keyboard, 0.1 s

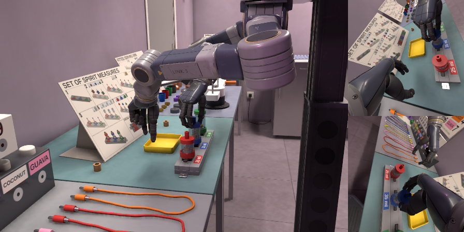R 58 337 1052, 0 100 -1, -69 -1 -72, 37, tips 15 20 124, 24 72 125, 6 74 125, -10 43 56, -22 42 51. L -80 314 893, 0 100 0, 27 0 -96, 52, tips 15 -13 124, 23 -80 125, 6 -80 125, -10 -41 66, -22 -39 59. Base. Camera 447, -1 28 96, 100 4 0

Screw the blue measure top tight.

R> e7 x15
